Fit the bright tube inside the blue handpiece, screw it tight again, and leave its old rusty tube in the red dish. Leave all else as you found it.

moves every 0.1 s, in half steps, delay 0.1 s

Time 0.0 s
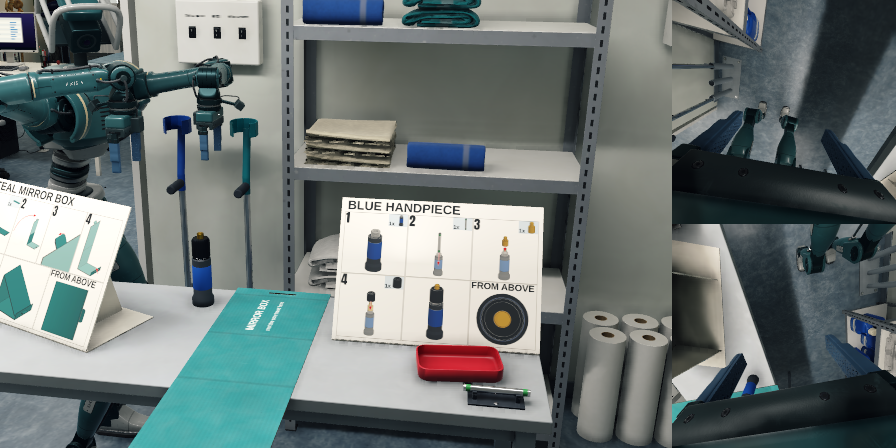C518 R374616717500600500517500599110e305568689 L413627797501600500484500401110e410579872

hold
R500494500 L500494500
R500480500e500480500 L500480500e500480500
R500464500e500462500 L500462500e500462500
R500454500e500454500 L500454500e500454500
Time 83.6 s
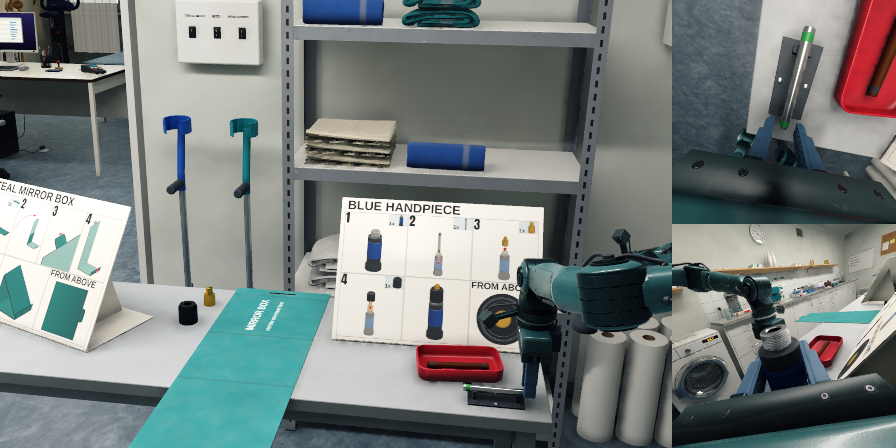C518 R619645594420500440440500580042e730619651 L588676556500600500516499599028e592597485

L500508500
hold
L500500500500500500471
hold
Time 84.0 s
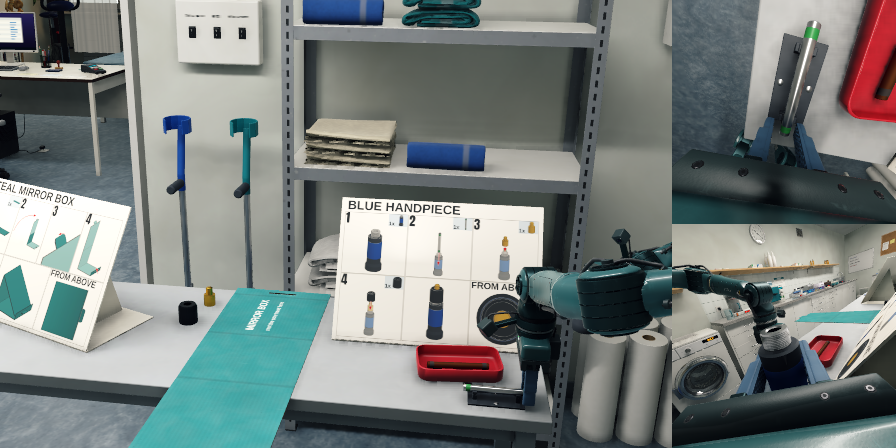C518 R619645594420500440440500580042e730619651 L588677556500600500516500599027e592598485

hold
hold
hold
hold
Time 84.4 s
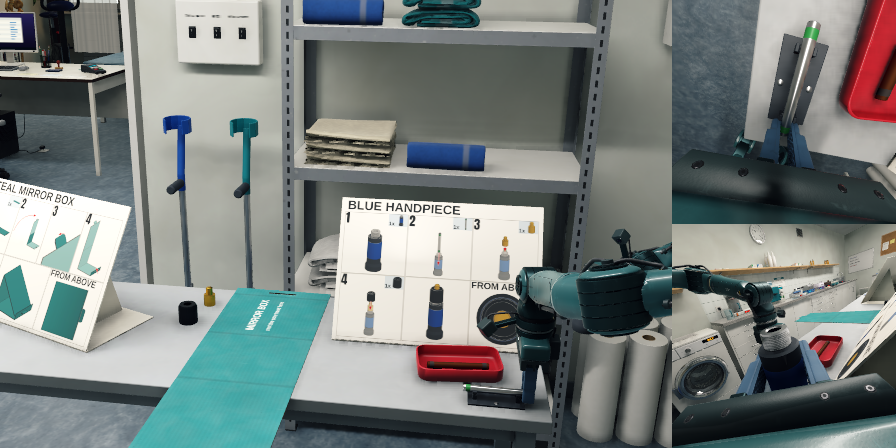C518 R619645594420500440440500580042e730619651 L588677556500600500516500599011e592598485

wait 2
L500478500
L502454500
L504432503499496496500
L509420508498492487500
L521416520497484471500
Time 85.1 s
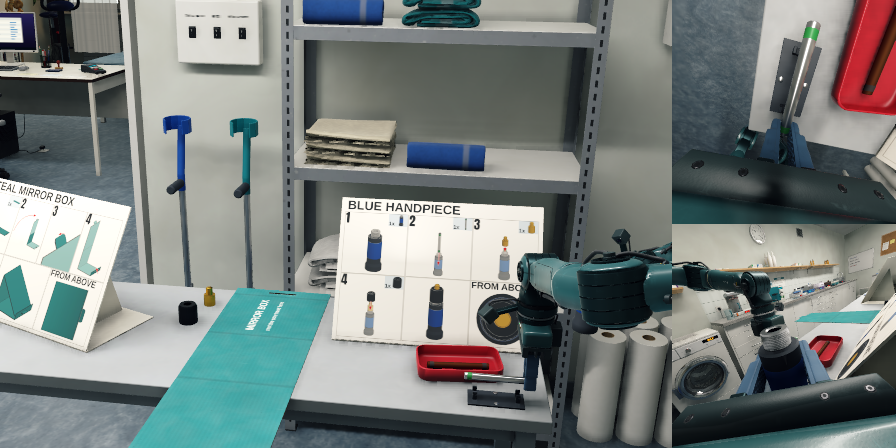C518 R619645594420500440440500580042e730619651 L588669556501600500515500599011e591594484

L535418531496476457500
L542420540498472445500
L543418544500470441500
L543416544505468440500
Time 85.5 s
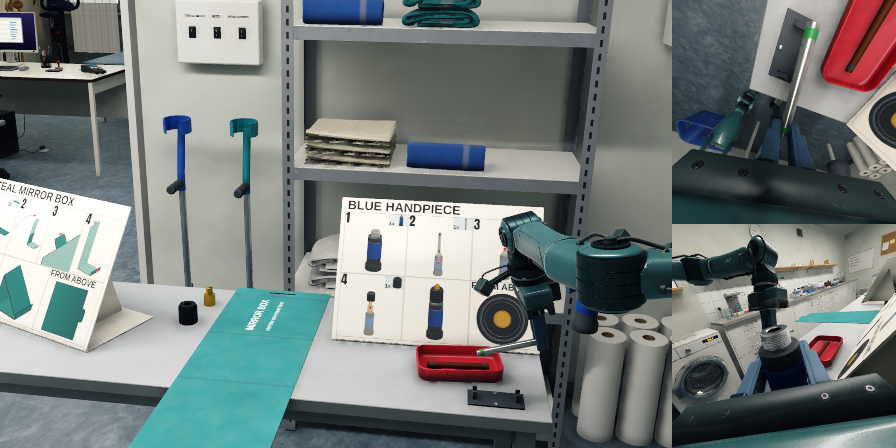C518 R619645594420500440440500580042e730619651 L594652562529596501499500600011e591590488

L545416545508468443500e502506513
L542414546512468443500e501510504
L540412550515468442500e502516500
L536410549519468442500
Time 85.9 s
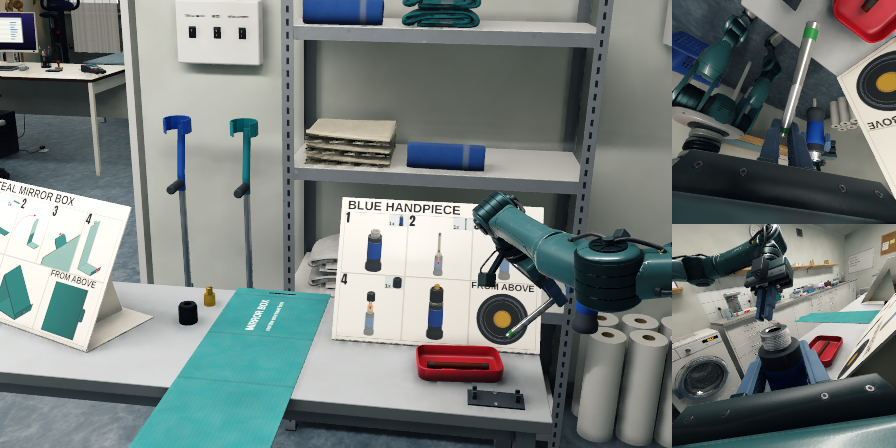C518 R619645594420500440440500580042e730619651 L604632573568571519473500596011e592593491

L534410549522468445500
L534410549526468446500
L532410548528468448500
L532416548529470452500
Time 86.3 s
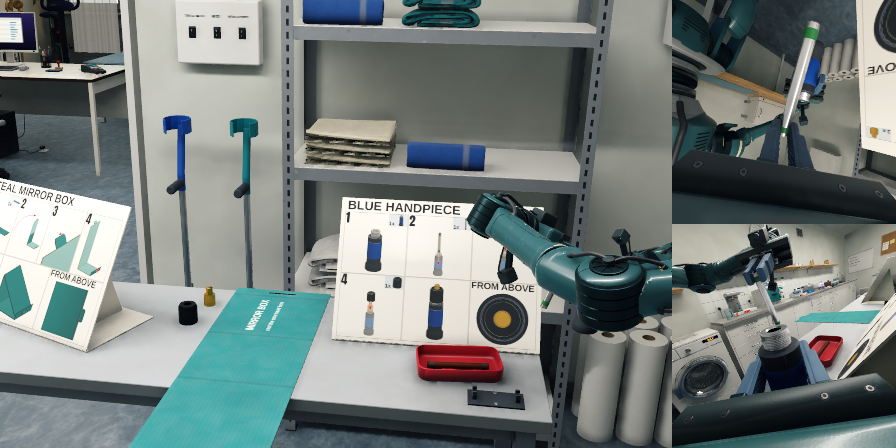C518 R619645594420500440440500580042e730619651 L612613584582534546451500587011e593601487

L532424548528474458500
L538444548522480469500
L545466545513486482500
L551486546508494491500
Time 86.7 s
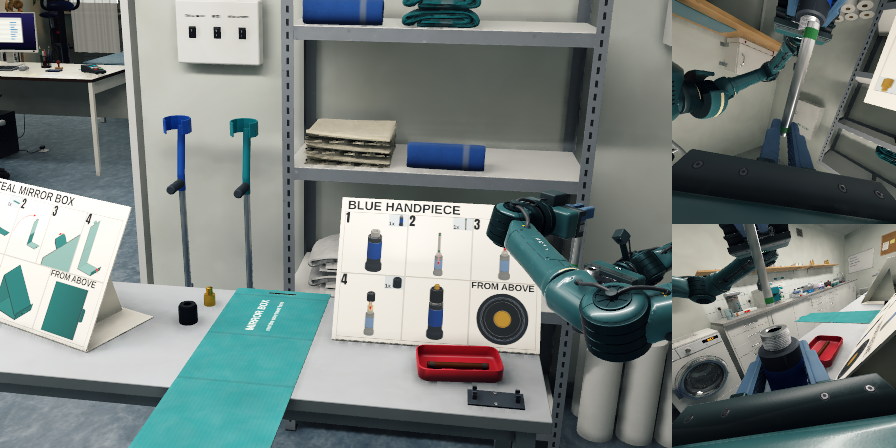C518 R619645594420500440440500580042e730619651 L618599593579505562438500579011e595607486

L549500541
L534514528
L516520511
L504516503e502502500
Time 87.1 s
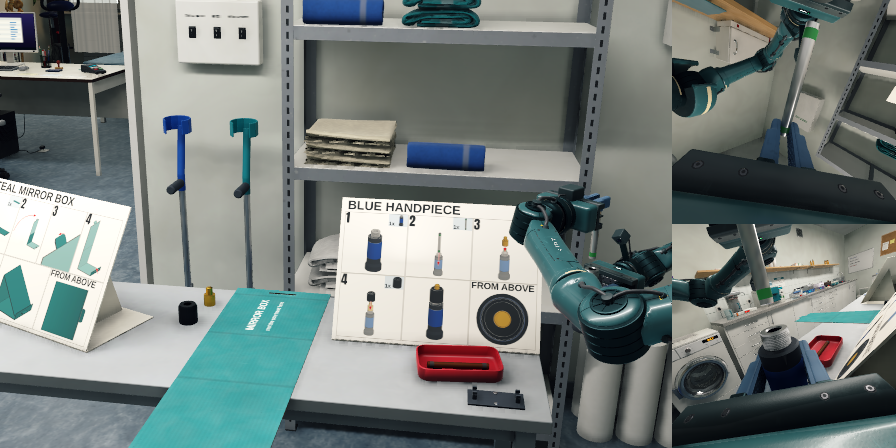C518 R619645594420500440440500580042e730619651 L627599601577500564436500577011e597611492

L502508500e498494498
L500504500e499496496
Le500502498
hold
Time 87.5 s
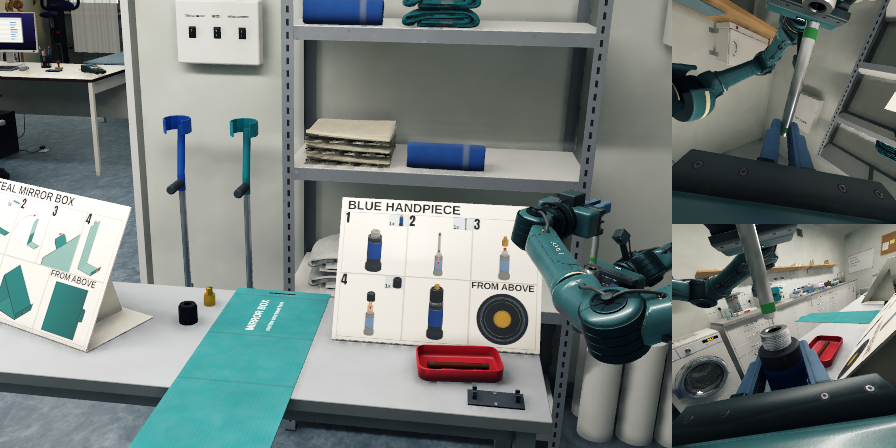C518 R619645594420500440440500580042e730619651 L628601601577500564436500577011e596610492

hold
L502506498
L502514498
L500518498
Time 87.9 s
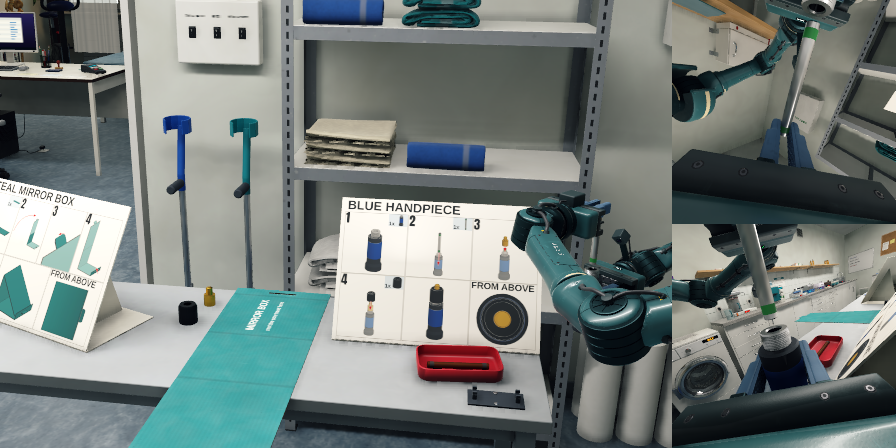C518 R619645594420500440440500580042e730619651 L628601601577500564436500577011e597611492

L500516500
L500514500
L500514500
hold
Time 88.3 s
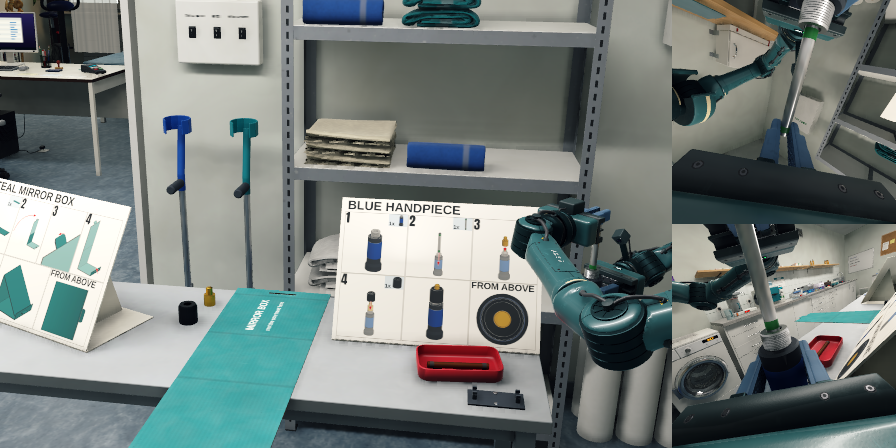C518 R619645594420500440440500580042e730619651 L628605601577500564436500577011e597613492

hold
hold
L500520500
L500540498
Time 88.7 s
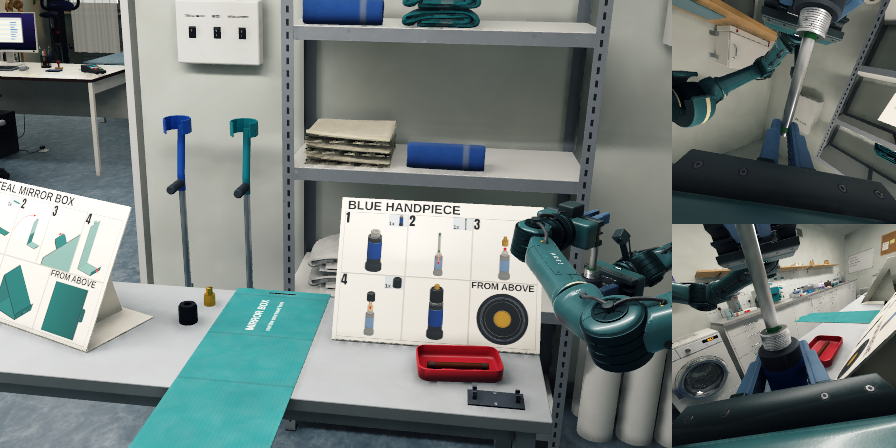C518 R619645594420500440440500580042e730619651 L628607601577500564436500577011e598614492

L500552498
L502548500
L502550500
L502550500
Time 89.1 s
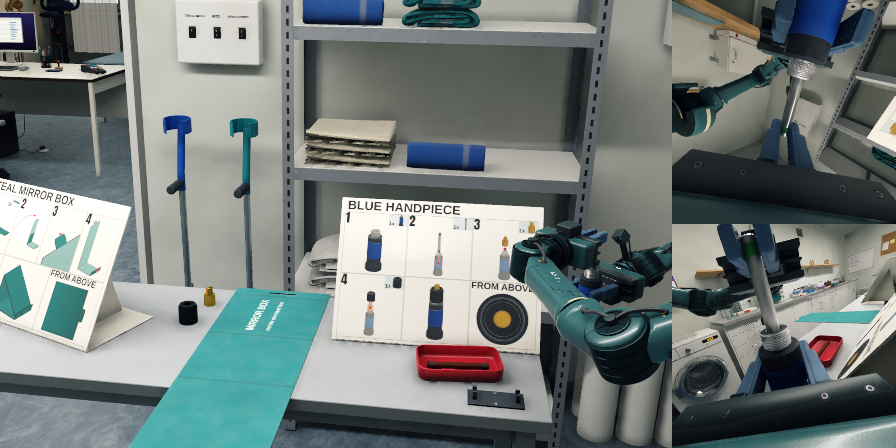C518 R619645593420500440440500580042e730619651 L628617601577500564436500577011e600618492

L500548498
L500544498
L500534500
L500524500
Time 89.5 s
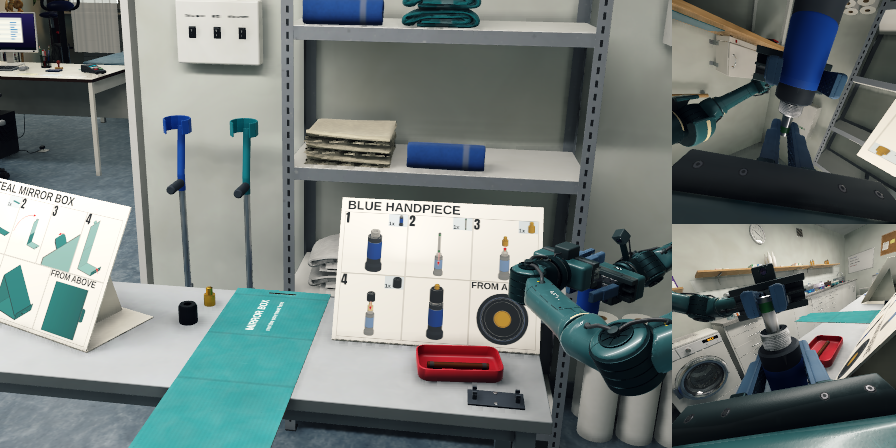C518 R619645593420500440440500580042e730619651 L628627601577500564436500577011e603623493

hold
L500504498
hold
hold
L500504500498500500519
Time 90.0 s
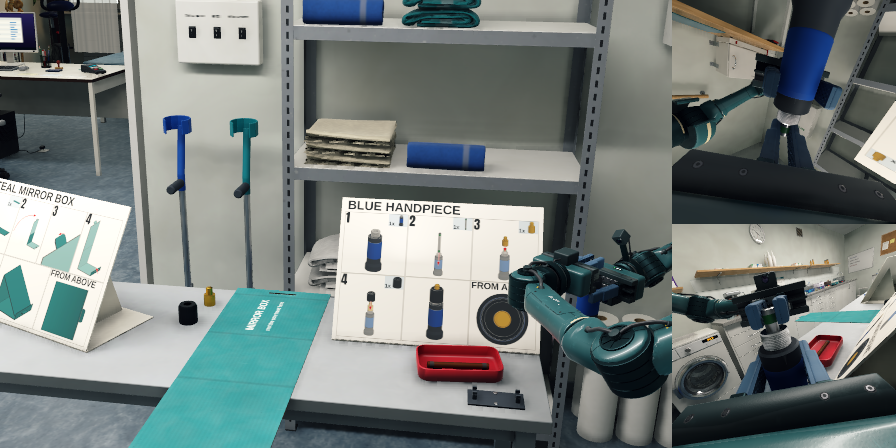C518 R619645594420500440440500580042e730619651 L628628601577499564436500577011e603624493

hold
hold
hold
hold
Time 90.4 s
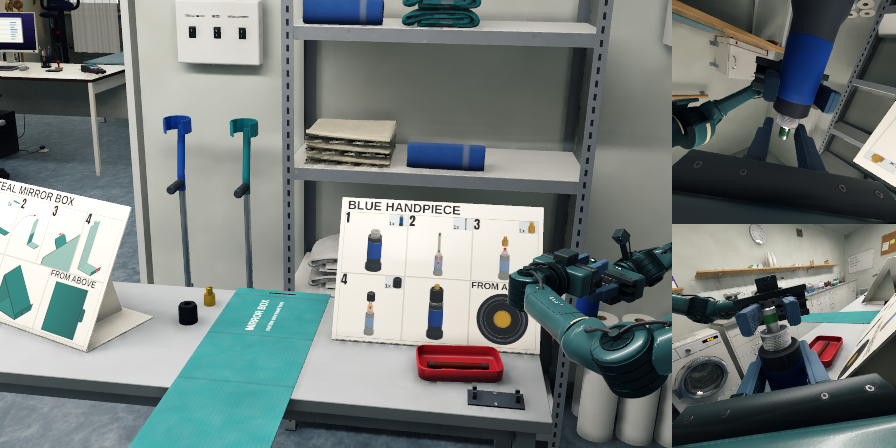C518 R619645594420500440440500580042e730619651 L628629601577500564436500577030e603624493

hold
L486496487
L460490464500498502500
L444486447497494506512e479474445
L445484443489486514500
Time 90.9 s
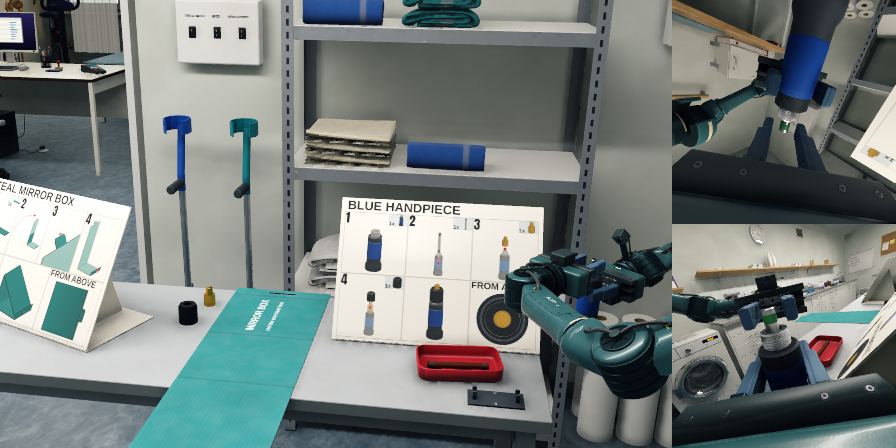C518 R619645594420500440440500580042e730619651 L624628598577500564436500577030e602623490

L457482444476476522500
L466480443464464530500
L472478440457458535500
L473476438454456532500
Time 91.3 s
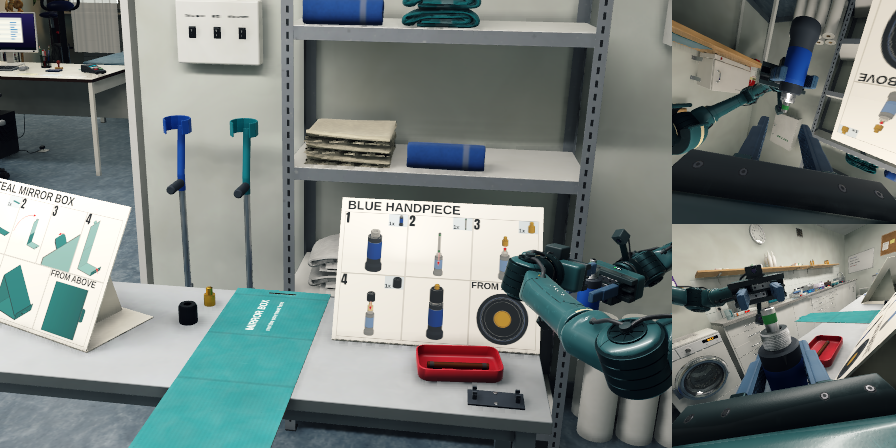C518 R619645594420500440440500580042e730619651 L614625586563522575423501564042e597611471

L473474436450456528500
L474472432449456523500
L474472430448456519500
L472472428445454514500
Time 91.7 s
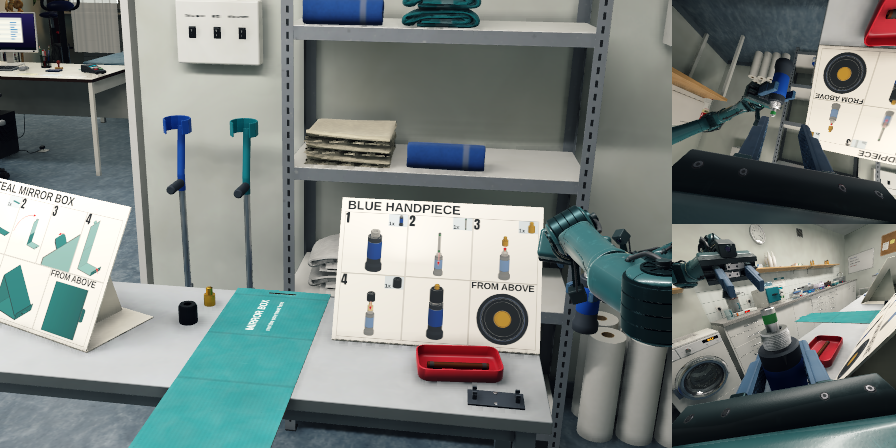C518 R619645594420500440440500580042e730619651 L609620572530559575407500536042e595583456

L470472428441454510500
L473472426440454505500
L477470423441454502500e510428522
L482468422440454497500e511428528
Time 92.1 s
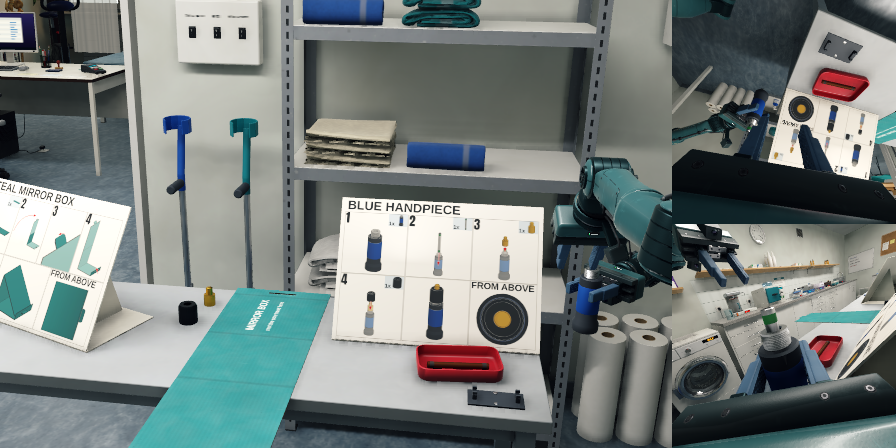C518 R619645594420500440440500580042e730619651 L602613555500589546400500499042e598561455

L484468428445458492500
L489470437451464489500
L493478450463472489500
L498484467475482491500
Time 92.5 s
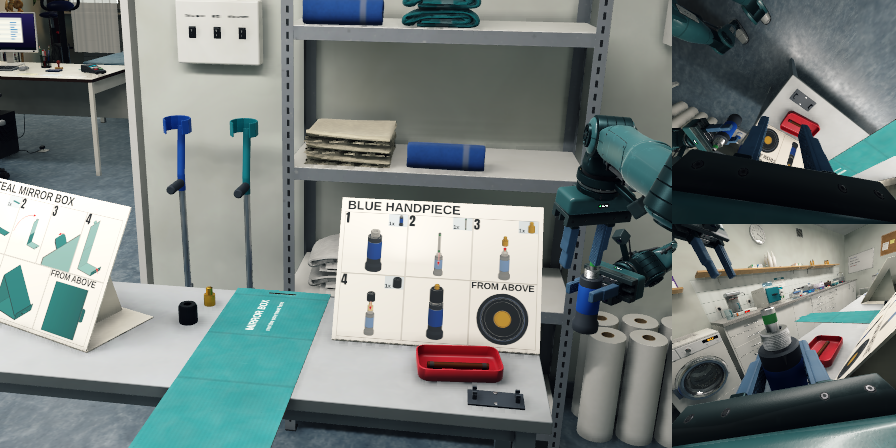C518 R619645594420500440440500580042e730619651 L599607540496599510405500470042e600552460

L499490482485490493500
L502496490491496496500
L501498496
L500500498498498500500
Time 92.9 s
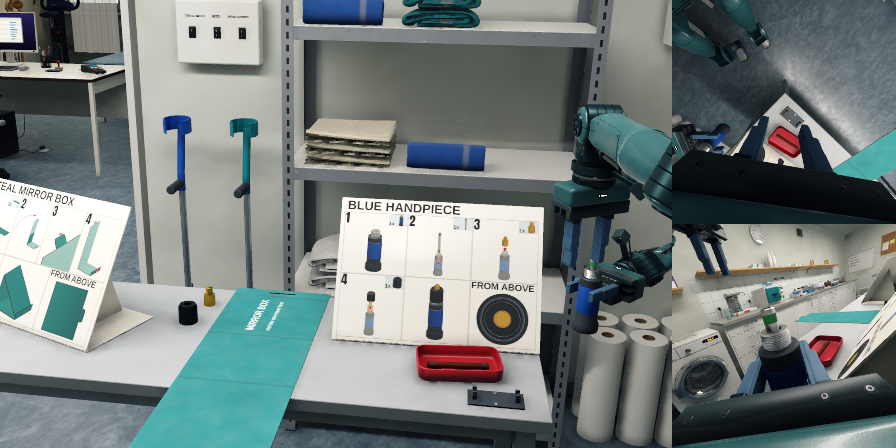C518 R619645594420500440440500580042e730619651 L599605537500600500407500463042e600551461

hold
hold
hold
B500499500
B501496501
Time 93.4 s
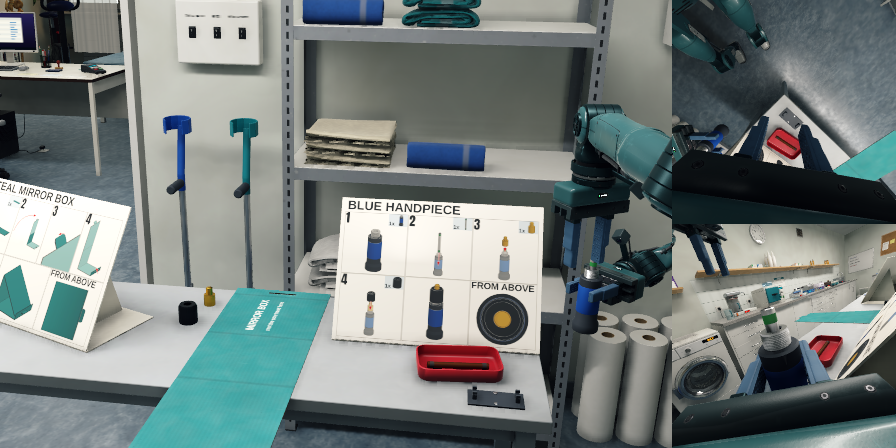C518 R619645594420500440440500580042e730619651 L599605537500600500407500462042e600551461

B502492501
B503488502
B504484502
B505480503
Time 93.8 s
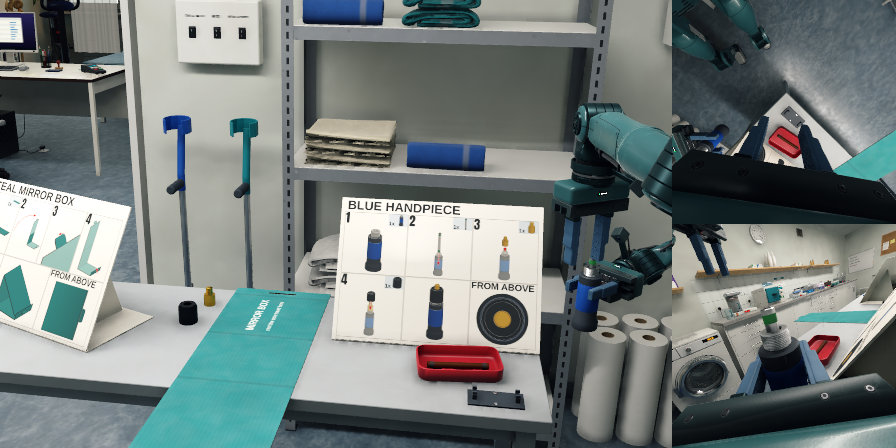C518 R620645597420500440440500580042e730619654 L600605540500600500407500462042e601551464

B506477504
B507474504
B508470504
B509468505
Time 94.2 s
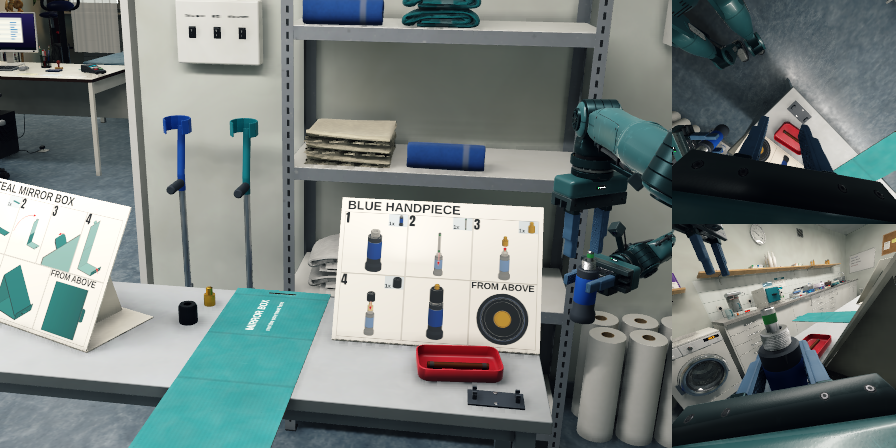C518 R622645608421500439439500579042e732619667 L602605550500600500408500461042e605551475

B509466506
B509464506
B510462506
B510461506
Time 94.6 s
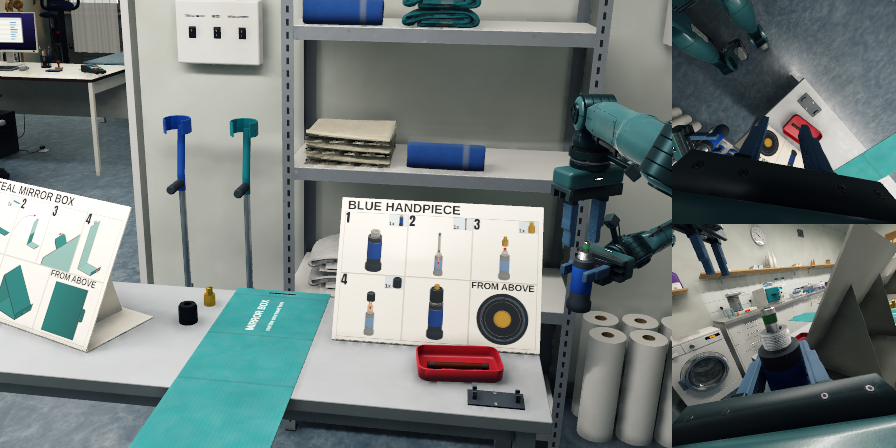C518 R624645620422500438438500578042e732619678 L605605562500600500409500460042e608551485

B510461506
B510461506
B511461506
B510462506
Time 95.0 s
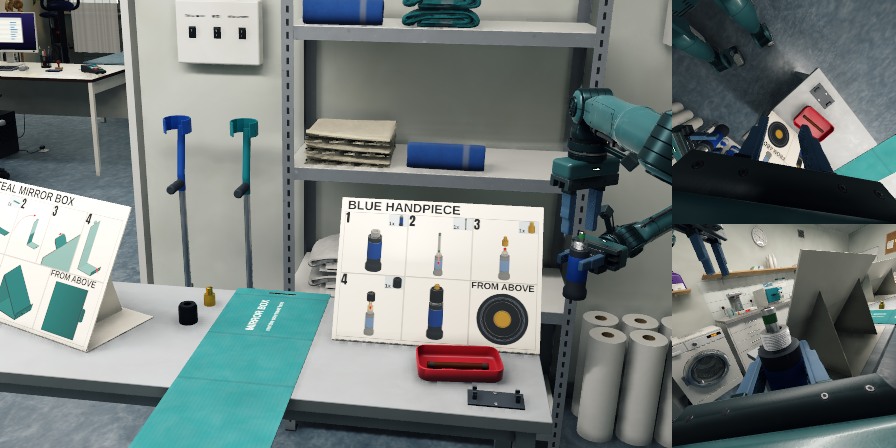C518 R626645637423500436436500577042e734619700 L609605579500600500409500458042e614551504

B510463505
B509465505
B509467505
B508469505
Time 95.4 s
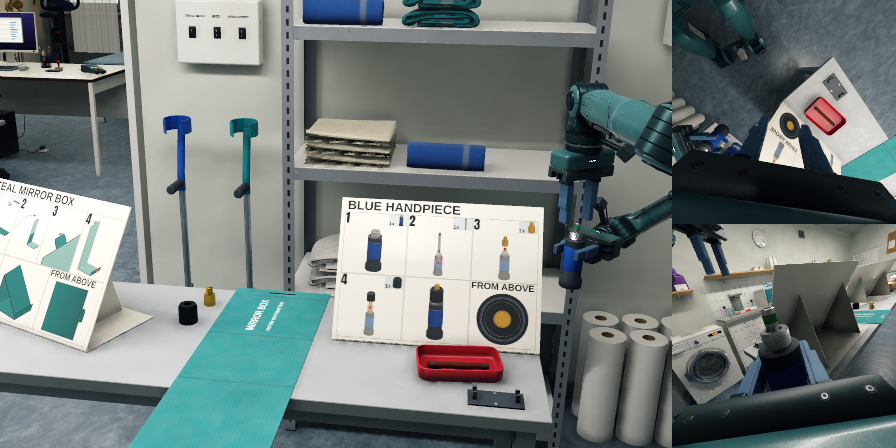C518 R628645651424500435435500576042e735619715 L612605593500600500410500456042e618551517

B507472505
B506475504
B506478503
B505482503
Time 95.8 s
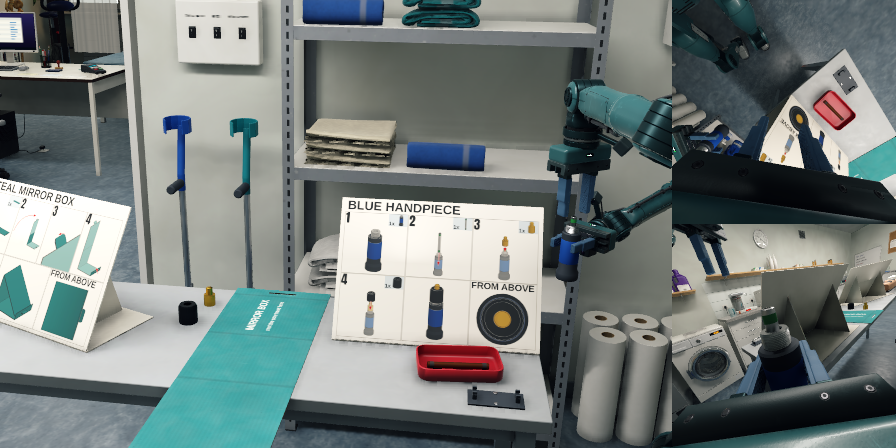C518 R630645660425500434434500575042e735619724 L614605601500600500410500455042e620551525

B504486502
B502490501
B501494501
hold
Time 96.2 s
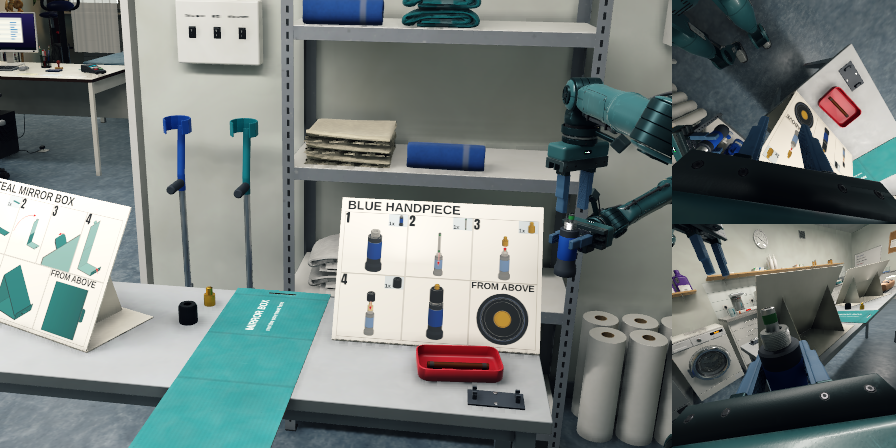C518 R630645665425500434434500575042e736619731 L614605607500600500411500455042e622551531

B501498502
B502496504
B502493508
B503491511
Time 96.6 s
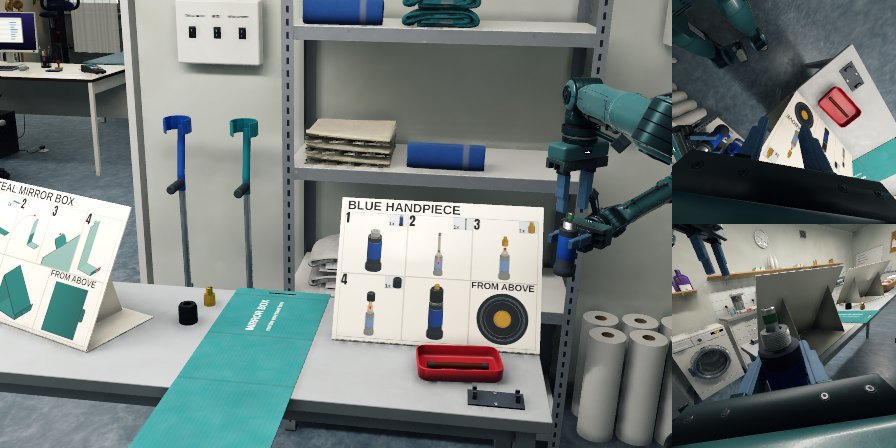C518 R630645665426500433433500574042e735619732 L614605607500600500411500454042e622551532

B503489514
B504486516
B505484519
B506482522
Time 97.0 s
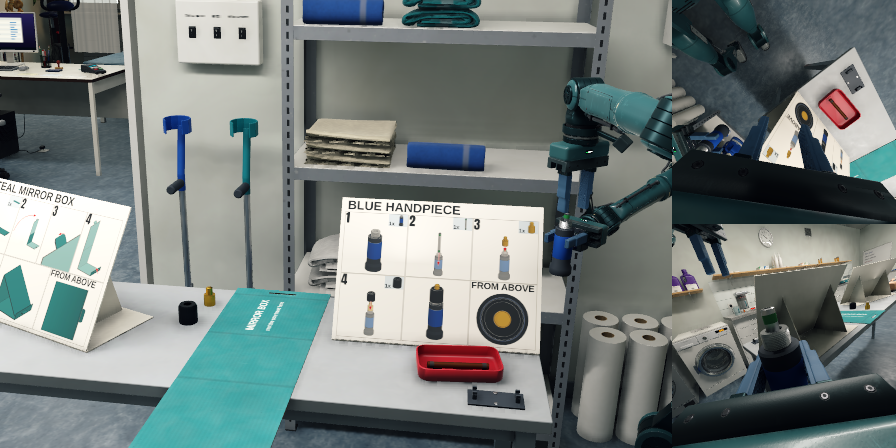C518 R627645667429500429429500571042e729619739 L615605607500600500414500450042e627551533

B507480525
B507477528
B508475530
B509473533
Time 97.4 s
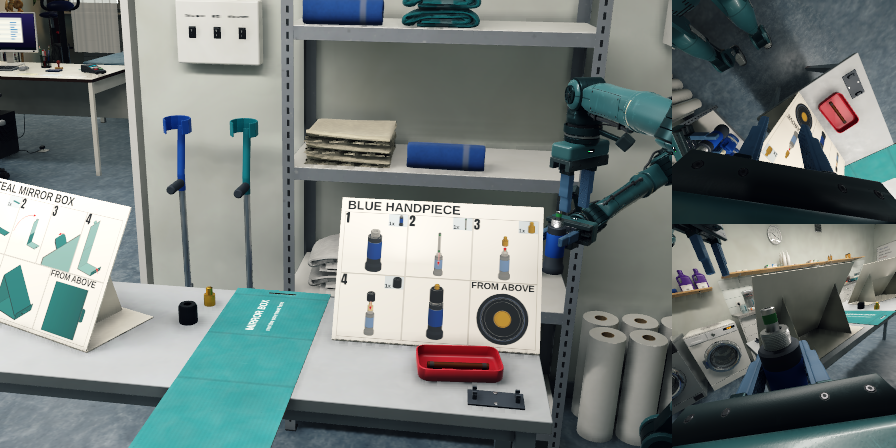C518 R624645668434500425425500566042e722619746 L616605608500600500417500444042e632551535

B509472535
B510470537
B511469539
B511467540
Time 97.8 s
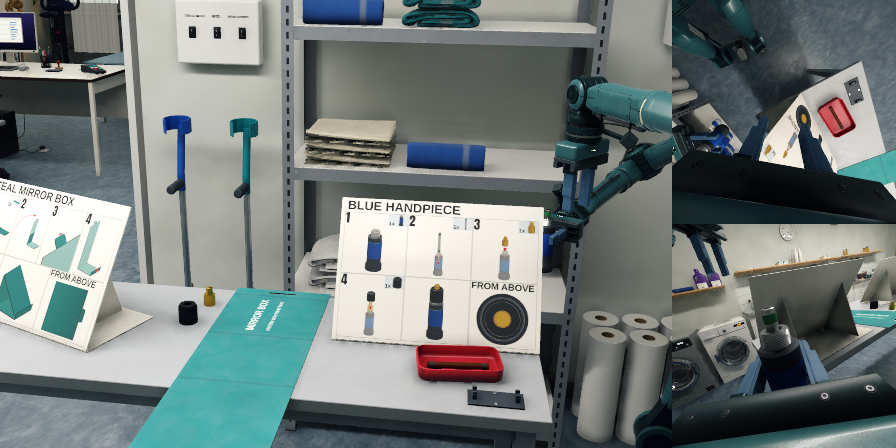C518 R619645671442500418418500558042e708619758 L617605610500600500424500436042e641551538

B511465542
B512464544
B513463546
B513463546
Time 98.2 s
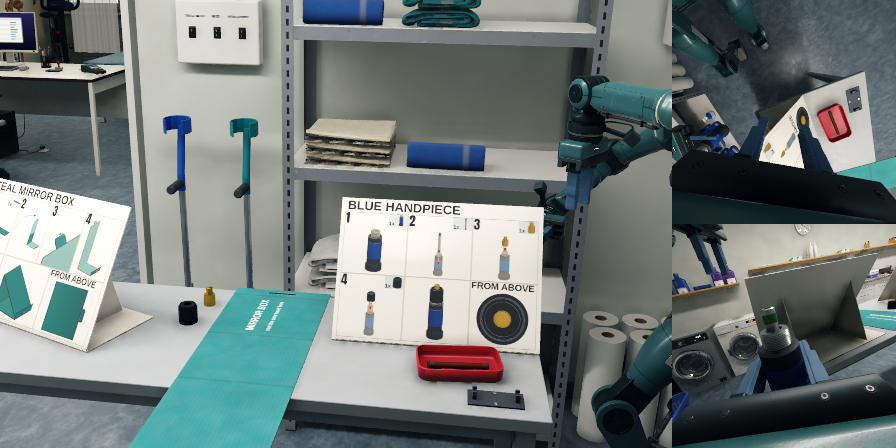C518 R613645673453500412412500547042e691619770 L619605613500600500432500426042e651551544

B513462547
B514461548
B514460550
B514459550
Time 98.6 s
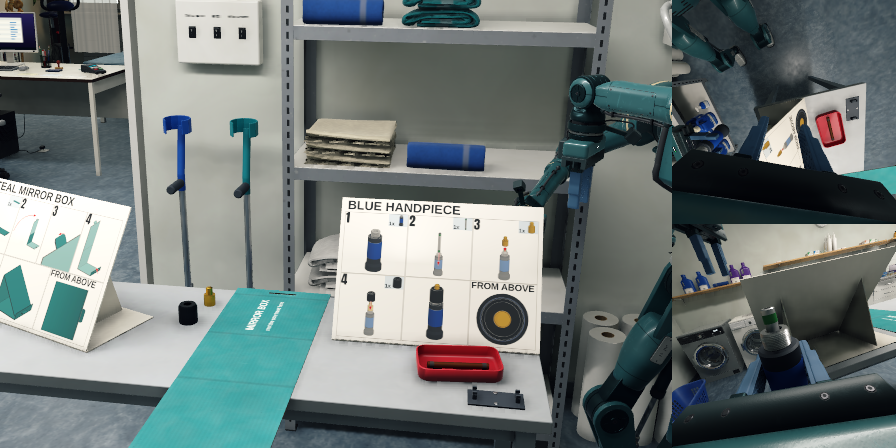C518 R604645674468500405405500532042e663619784 L620605615500600500445500417042e663551554

B514459550
B514459550
B514459551
B514459551
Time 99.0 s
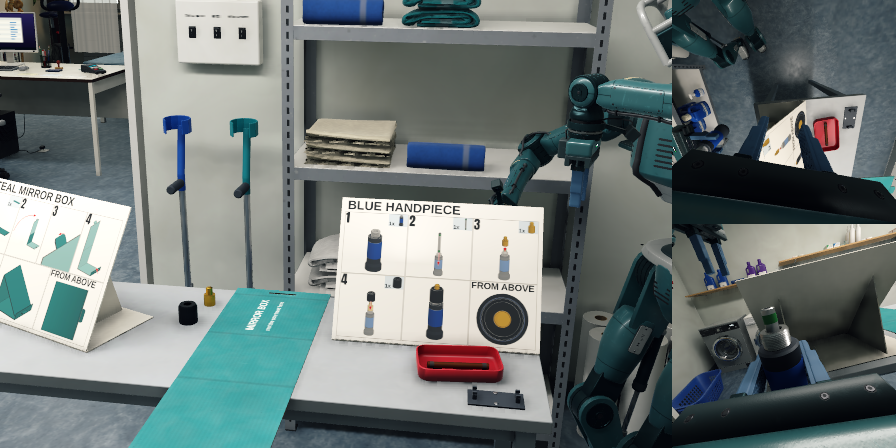C518 R597645674480500402402500520042e644619790 L620605618500600500456500410042e670551561

B514460550
B514460549
B514460549
B513461548
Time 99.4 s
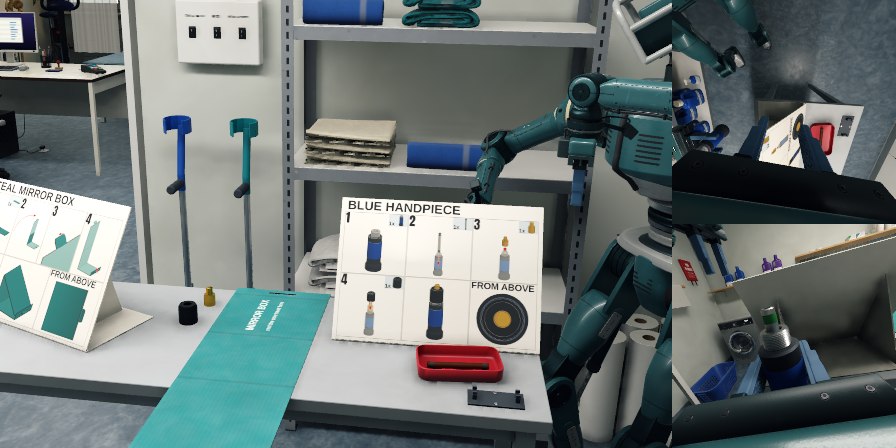C518 R589645673495500400400500505042e619619794 L620605621500600500470500405042e678551572

B513463546
B513463545
B512464544
B511465542
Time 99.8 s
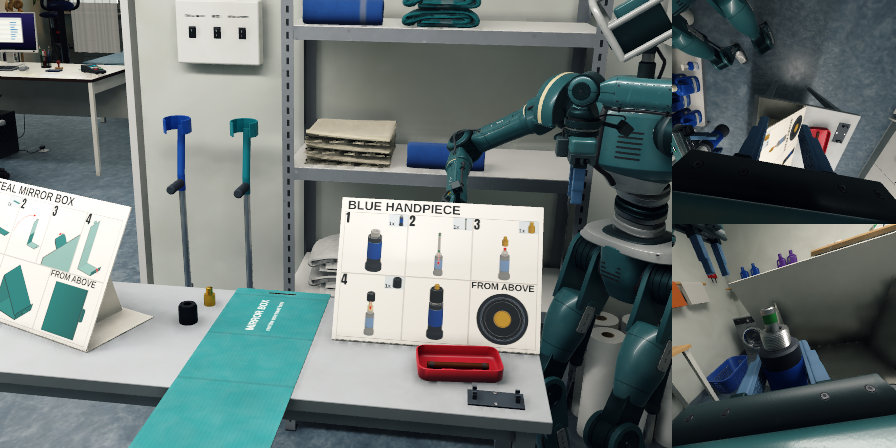C518 R581645671510500401401500490042e589619795 L620605624500600500485500401042e685551586

B511467541
B511469539
B510470537
B509471535
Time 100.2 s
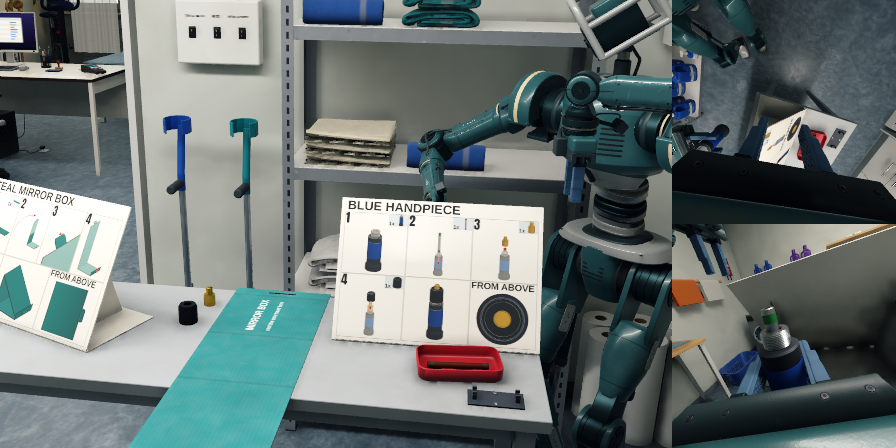C518 R577645669520500402402500480042e574619793 L620605626500600500495500400042e688551594

B509473532
B508476530
B507478528
B507480525
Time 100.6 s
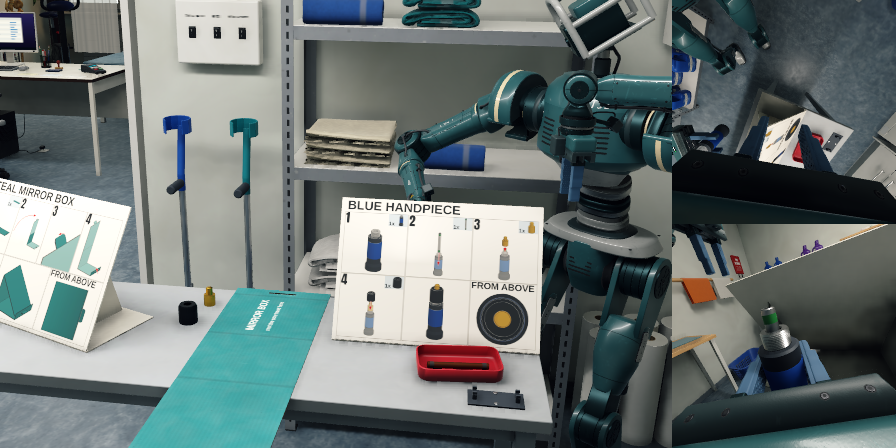C518 R572645666530500404404500470042e557619790 L619605628500600500504500400042e690551603

B506481522
B505484520
B504486517
B504489514
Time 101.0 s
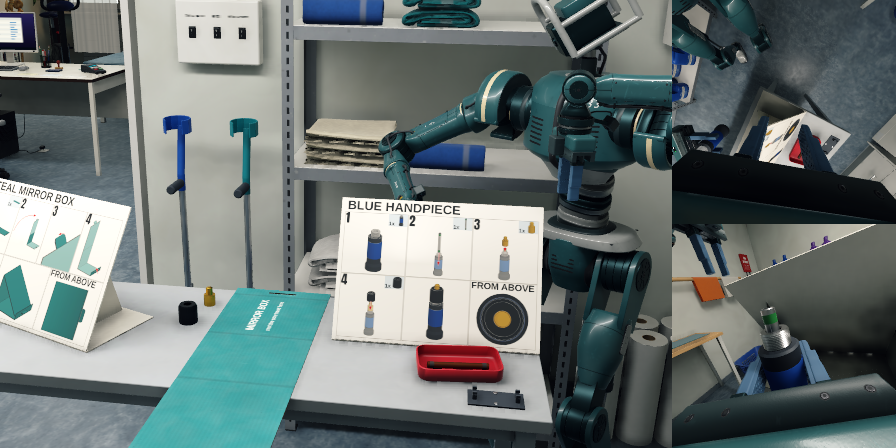C518 R569645664536500407407500464042e544619786 L618605629500600500511500401042e691551610

B503491511
B502493508
B501496505
hold
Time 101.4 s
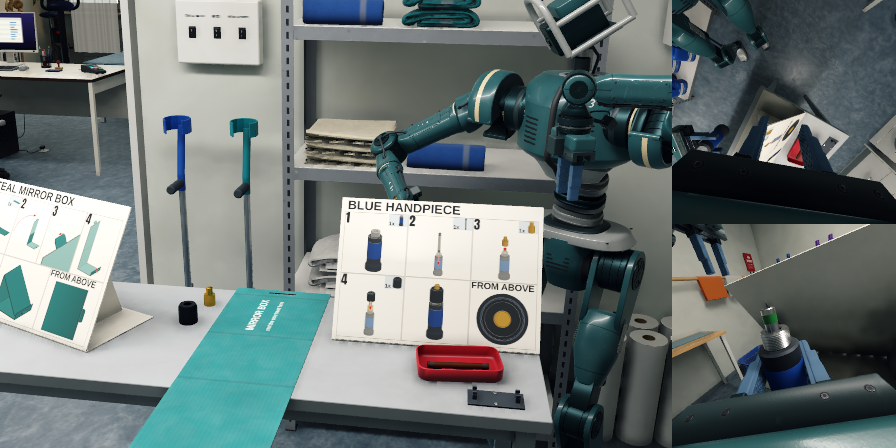C518 R568645663539500408408500461042e539619785 L618605630500600500514500401042e692551612

B501499500
B502497500
B503494501
B504491501
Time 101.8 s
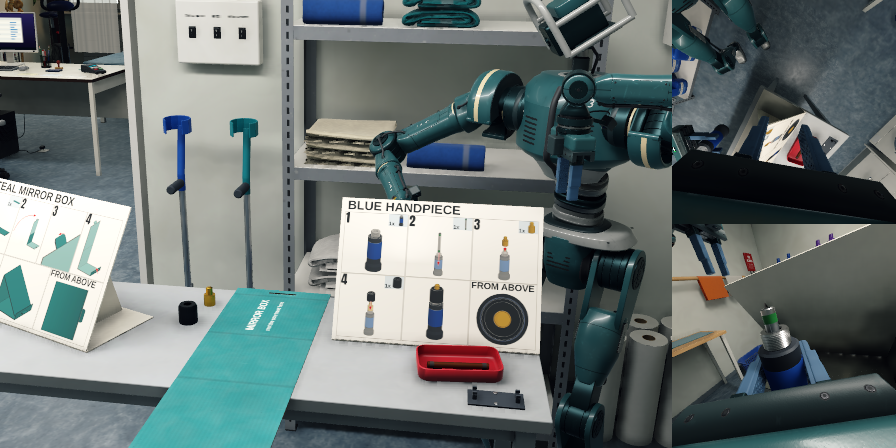C518 R567645663539500408408500461042e538619785 L617605630500600500514500401042e690551613

B506489501
B508487502
B509485502
B510482502
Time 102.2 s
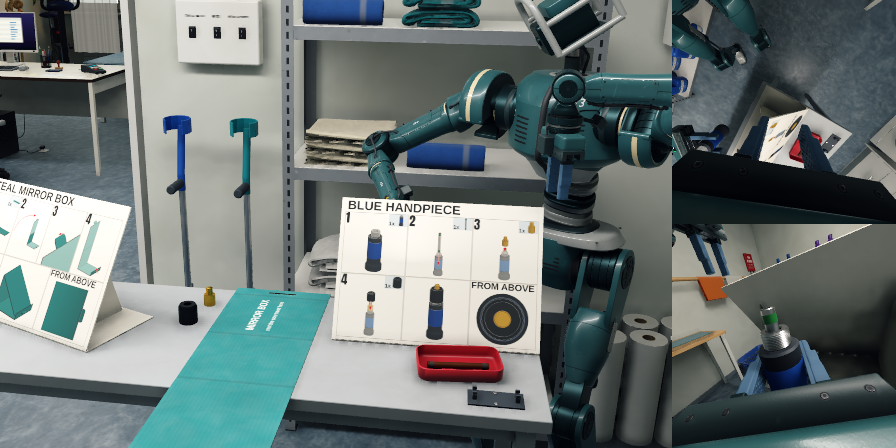C518 R562645664539500408408500461042e534619785 L613605631500600500514500401042e687551614

B511480502
B513478502
B514476503
B515474503
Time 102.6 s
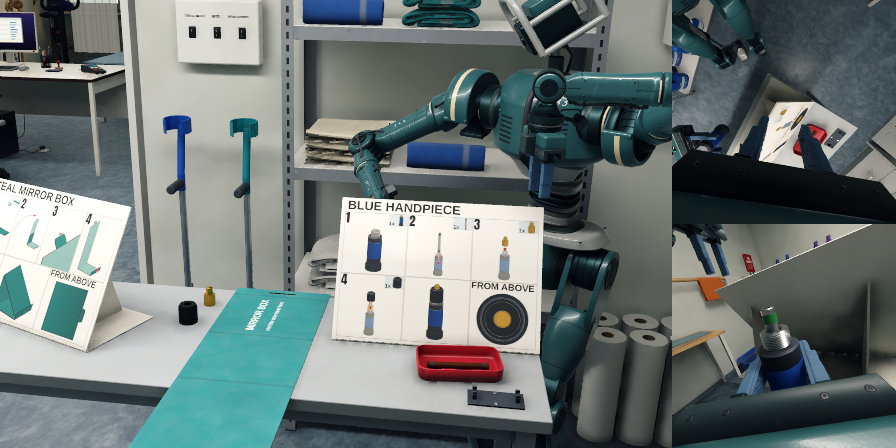C518 R551645666540500408408500460042e521619787 L602605633500600500515500401042e676551617

B516472503
B517471503
B518469504
B518467504
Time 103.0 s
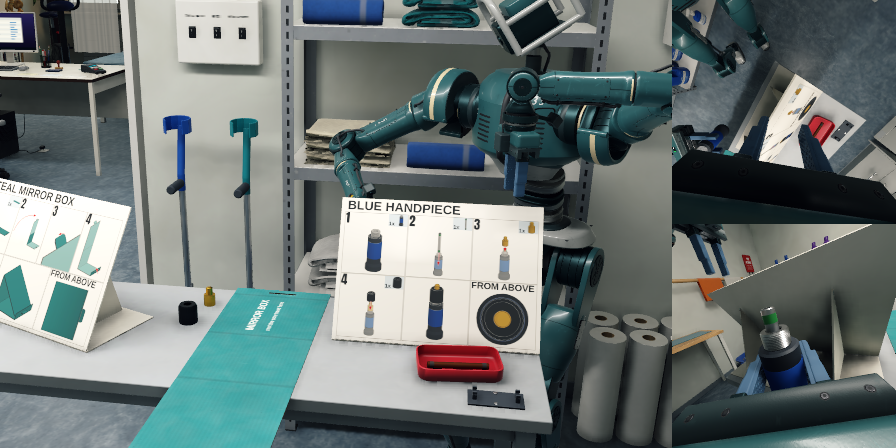C518 R538645668541500409409500459042e507619789 L589605635500600500516500401042e663551620

B519466504
B520465504
B521463504
B522462504
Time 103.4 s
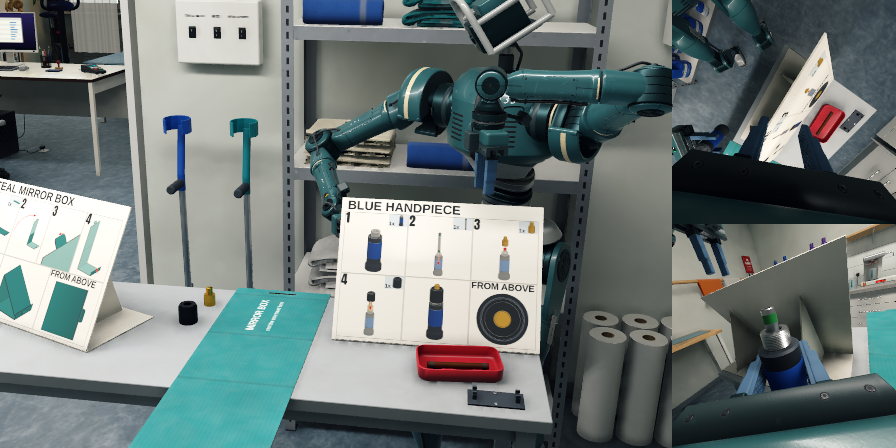C518 R522645671542500409409500458042e489619791 L574605639500600500517500401042e647551624

B523461504
B523461505
B523460505
B523459505
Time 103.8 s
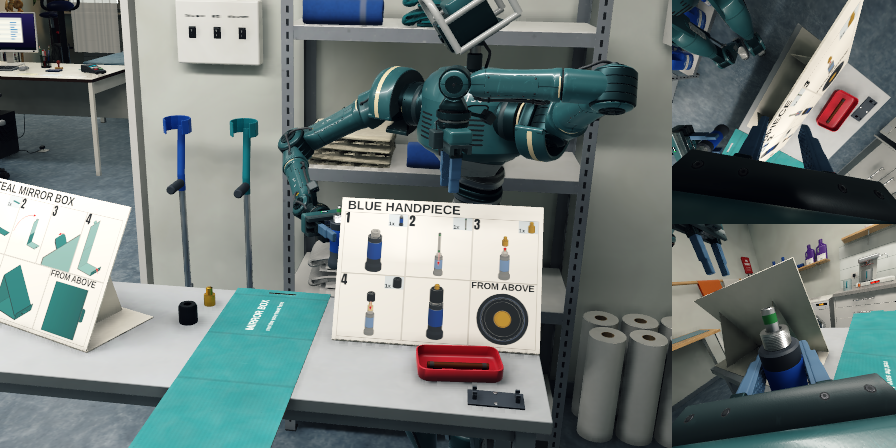C518 R506645672543500410410500457042e475619792 L558605641500600500518500402042e634551627

B524459504
B524459504
B524458505
B524458505
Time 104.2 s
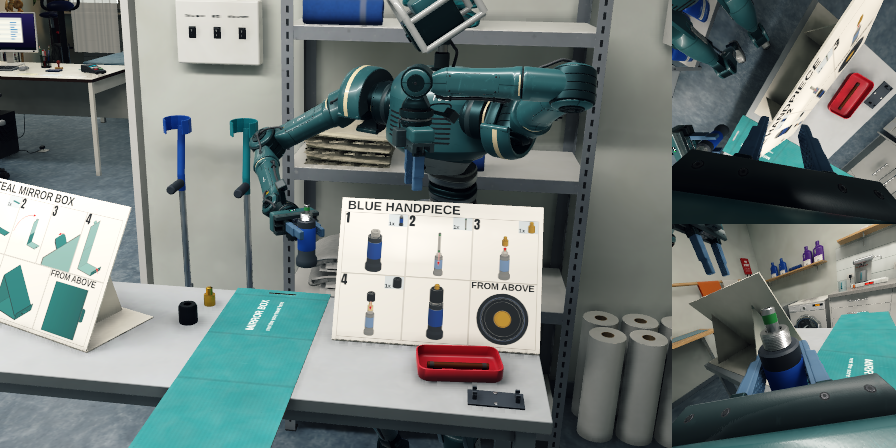C518 R485645675544500410410500456042e449619794 L537605644500600500520500402042e612551632

B524459505
B523460504
B523460505
B523460505
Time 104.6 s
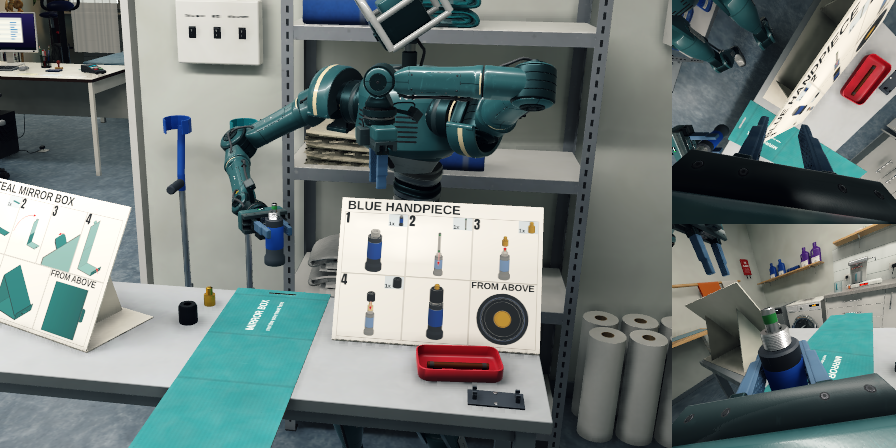C518 R466645677545500411411500455042e429619796 L519605647500600500521500402042e594551636

B523460504
B522461504
B521463504
B521464504
